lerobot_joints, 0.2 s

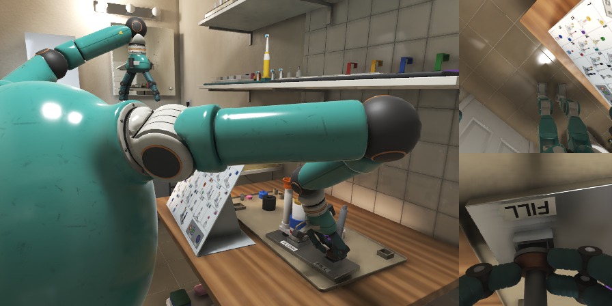R joints 35 98 -57 120 52 -59 5, 370 -506 46, 29 -32 -90, 69 72 -3, 18, tips 0 -19 130, 12 17 130, -12 15 131. L joints 116 55 -67 71 -72 115 -43, 492 193 442, 0 0 -100, 0 -100 0, 126, tips 0 75 145, 12 -74 147, -12 -74 147. Torso joints 482. Base. Camera -388 -502 463, 91 35 -21, 36 -93 1
{"right_j1.pos": 35.5, "right_j2.pos": 98.2, "right_j3.pos": -56.7, "right_j4.pos": 119.9, "right_j5.pos": 52.3, "right_j6.pos": -59.5, "right_j7.pos": 5.1, "right_grip.pos": 15, "right_thumb_x.pos": 0.0, "right_thumb_y.pos": -19.3, "right_thumb_z.pos": 129.5, "right_index_x.pos": 11.5, "right_index_y.pos": 17.1, "right_index_z.pos": 130.4, "right_middle_x.pos": -11.5, "right_middle_y.pos": 15.2, "right_middle_z.pos": 130.8, "left_j1.pos": 115.7, "left_j2.pos": 55.4, "left_j3.pos": -66.5, "left_j4.pos": 70.8, "left_j5.pos": -72.1, "left_j6.pos": 115.2, "left_j7.pos": -43.4, "left_grip.pos": 100, "left_thumb_x.pos": 0.0, "left_thumb_y.pos": 75.1, "left_thumb_z.pos": 145.4, "left_index_x.pos": 11.5, "left_index_y.pos": -74.0, "left_index_z.pos": 146.6, "left_middle_x.pos": -11.5, "left_middle_y.pos": -74.0, "left_middle_z.pos": 146.5, "t1.pos": 481.9, "forward.pos": 0.0, "left.pos": 0.0, "turn_left.pos": 0.0}

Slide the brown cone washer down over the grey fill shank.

{"right_j1.pos": 35.5, "right_j2.pos": 98.5, "right_j3.pos": -56.6, "right_j4.pos": 120.0, "right_j5.pos": 52.6, "right_j6.pos": -59.4, "right_j7.pos": 4.9, "right_grip.pos": 17, "right_thumb_x.pos": 0.0, "right_thumb_y.pos": -20.8, "right_thumb_z.pos": 129.6, "right_index_x.pos": 11.5, "right_index_y.pos": 19.2, "right_index_z.pos": 131.0, "right_middle_x.pos": -11.5, "right_middle_y.pos": 17.7, "right_middle_z.pos": 130.9, "left_j1.pos": 115.8, "left_j2.pos": 55.4, "left_j3.pos": -66.5, "left_j4.pos": 70.8, "left_j5.pos": -72.1, "left_j6.pos": 115.2, "left_j7.pos": -43.4, "left_grip.pos": 100, "left_thumb_x.pos": 0.0, "left_thumb_y.pos": 75.1, "left_thumb_z.pos": 145.4, "left_index_x.pos": 11.5, "left_index_y.pos": -74.0, "left_index_z.pos": 146.6, "left_middle_x.pos": -11.5, "left_middle_y.pos": -74.0, "left_middle_z.pos": 146.5, "t1.pos": 481.9, "forward.pos": 0.1, "left.pos": 0.0, "turn_left.pos": 0.0}
